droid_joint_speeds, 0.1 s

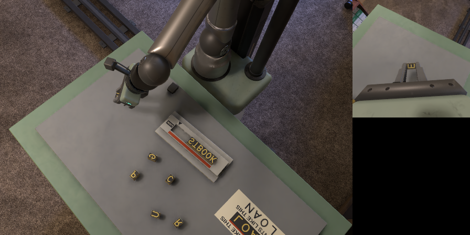R joints 5 -5 17 115 -33 60 81, 456 -18 933, 32 -44 -84, -81 -58 0, 23. Torso joints 277. Base. Camera 602 386 1747, -25 -27 -93, -73 69 0

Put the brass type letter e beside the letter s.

[-0.22, -0.40, -0.20, 0.21, 0.47, -0.53, -1.45, 1.00, 0.000, 0.000, 0.000, 0.00]
